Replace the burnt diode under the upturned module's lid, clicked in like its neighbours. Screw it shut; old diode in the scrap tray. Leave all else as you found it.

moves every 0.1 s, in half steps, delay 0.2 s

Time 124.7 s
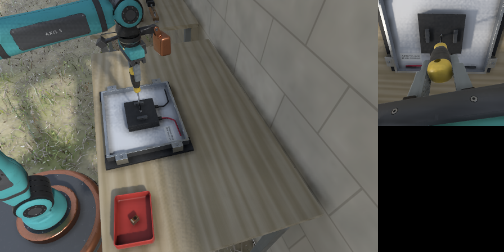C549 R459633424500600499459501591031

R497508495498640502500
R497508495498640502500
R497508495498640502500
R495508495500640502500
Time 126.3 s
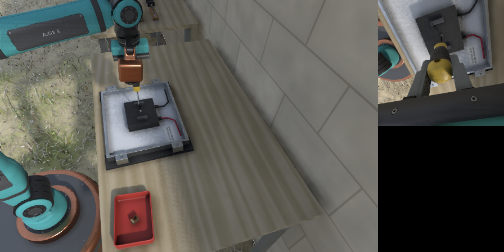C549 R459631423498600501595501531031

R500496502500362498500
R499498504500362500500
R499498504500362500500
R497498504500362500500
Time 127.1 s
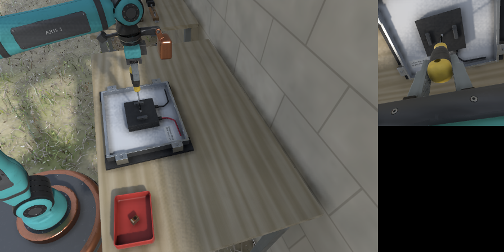C549 R459631424499600498474502597031

R494498499500362500500
R494498499500362500500
R494498499500362500500
R494498499500362502500
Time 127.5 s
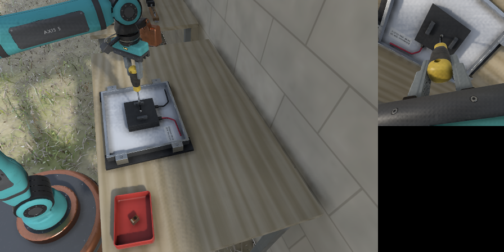C549 R459631424501600498408502538031

R494498497500362502500
R494498497500362502500
R495498495500362500500
R495498495500364500500
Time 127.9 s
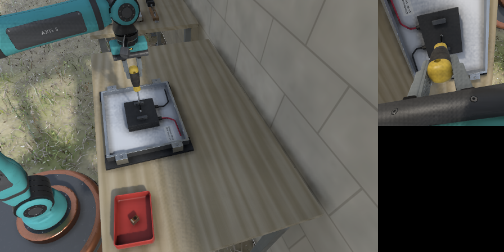C549 R458631424502600499405501469031

R497504495500398500500
R496514497
R498514500500514500500
R500508502500574500500
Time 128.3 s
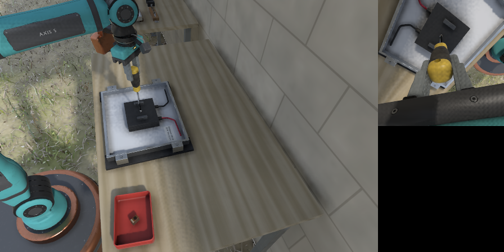C549 R458632424502600501463501407031

R502508502500616500500
R502508502500634502500
R502508502500640500500
R502508500500640500500
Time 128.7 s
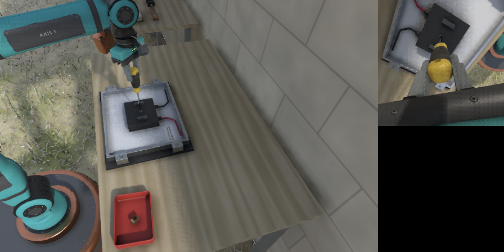C549 R458633424502600500440501420031

R502508500500640500500
R502508498500642500500
R502508498498642500500
R503508496498642500500
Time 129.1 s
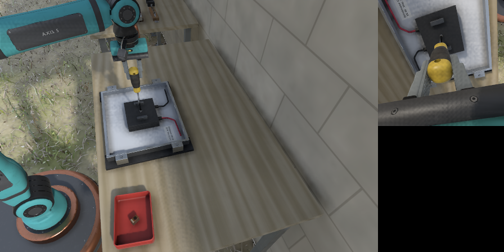C549 R458633424501600499401501488031

R503508496498640502500
R501508494500642502500
R501508494498642502500
R499508496498642502500
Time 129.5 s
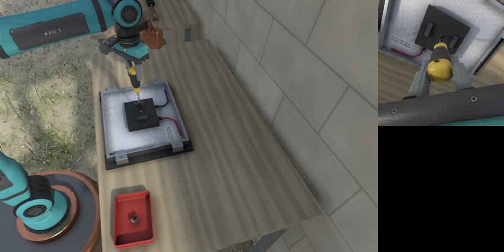C549 R459633424500600499423501564031

R499508496498640502500
R497508495498640502500
R497508495498640502500
R497508495498642502500
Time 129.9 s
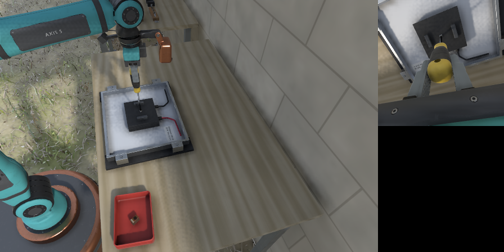C549 R459633423499600500494500600031

R497508495500642502500
R495508495500642502500
R494508497500642502500
R494508499500642502500
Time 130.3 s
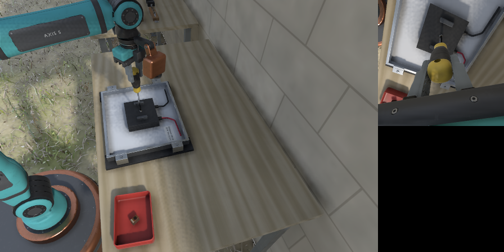C549 R459633423499600501569500573031

R494508499499640504500
R496508499500608502500
R496508499500564502500
hold
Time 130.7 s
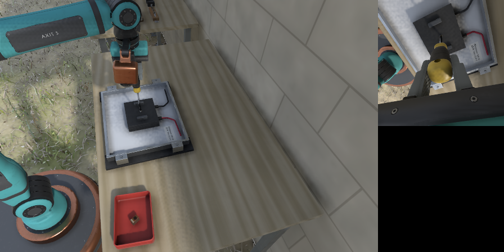C549 R458633422500600502600500500031

hold
hold
hold
R498496500
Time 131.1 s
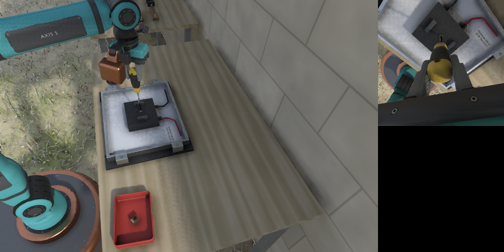C549 R458633423500600502596500473031

R500486500500494502500
R500484498500456502500
R500484498500412500500
R502492498500380500500
R502496500500366500500
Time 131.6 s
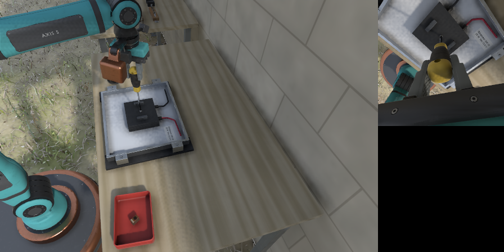C549 R458632423499600501598501479031

R502498500500362500500
R502496502500362498500
R500496502500362498500
R499496504500362500500
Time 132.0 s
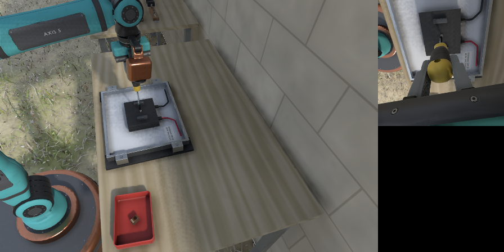C549 R459631423498600500586501551031

R499498504500362500500
R499498504502362500500
R497498504502362500500
R495498503502360500500
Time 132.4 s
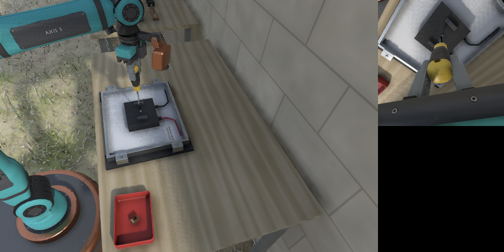C549 R459631423498600499523502597031

R495498503500360500500
R496498501500360500500
R494498501500362500500
R494498499500362500500
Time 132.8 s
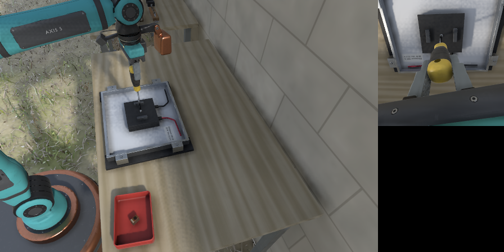C549 R459631424500600498444501583031

R494496499500362500500
R494496499500362500500
R494498499500362500500
R494498497500362500500
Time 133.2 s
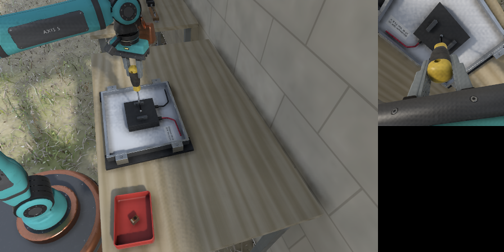C549 R459631424501600498404501527031

R495498495500360502500
R495498495500360502500
R497500495500366500500
R496506497500402500500
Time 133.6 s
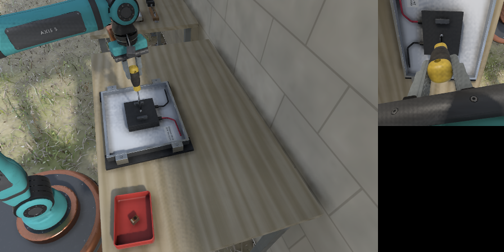C549 R458631424502600500420502440031

R496514497
R496514499
R498508500500494500500
R498504500500498500500
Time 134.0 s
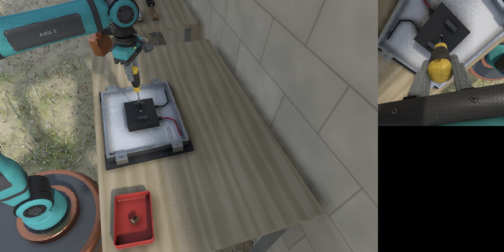C549 R458632424502600501470501405031

hold
hold
R500504500500546500500
R502502502500592500500
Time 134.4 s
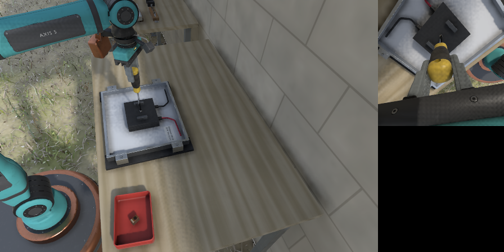C549 R458633424502600500473501404031

R502502502500626500500
R502502502500638500500
R502502500500640498500
R502502500500642498500
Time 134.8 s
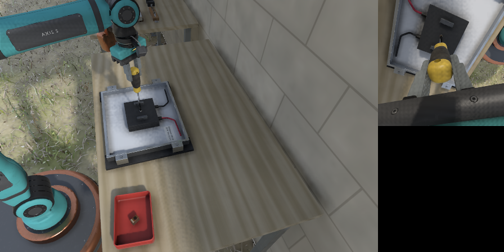C549 R458633424501600499430501429031

R502502498500642500500
R502502498500642500500
R502502498500640500500
R503502496498640500500
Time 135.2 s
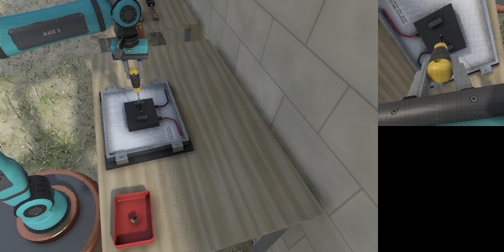C549 R459633424501600499400501502031

R503502496498640500500
R501502496498642500500
R501502496498642500500
R499502496498642500500
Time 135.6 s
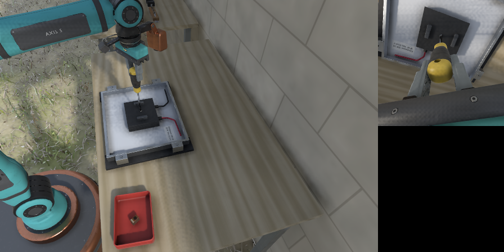C549 R459633424500600499426501567031

R499502494498640500500
R497502493500640500500
R497502495500642502500
R497502495500642502500
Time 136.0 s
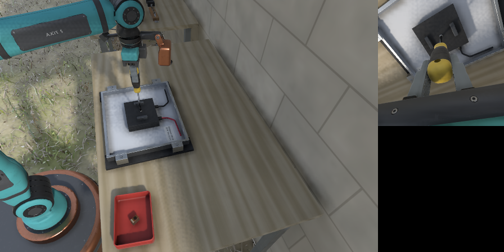C549 R460633423499600500508501600031

R496502497500642502500
R494502497500640502500
R494502497500640502500
R494502499500640502500
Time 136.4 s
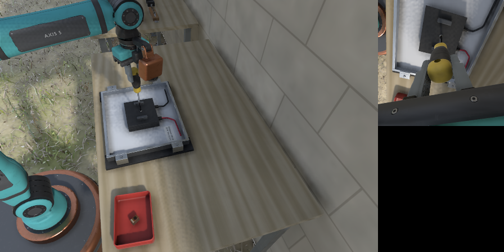C549 R459633423499600501578500562031

R494502499500636502500
R496494499500602502500
R496486499500552502500
R498482500500482502500
